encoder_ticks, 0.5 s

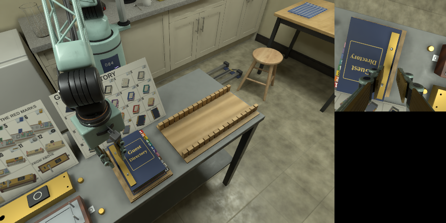R joints 18 49 81 0 50 -25, 893 -285 971, 0 -1 -100, 12 -99 1, 34. Torso joints 155. Base. Camera 1310 -313 1618, -56 36 -74, 57 82 -4
2255,2604,2972,2045,2614,1767,34,155,0,0,2048

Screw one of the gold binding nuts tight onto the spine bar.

2315,2601,2976,2050,2615,1265,34,155,0,0,2048
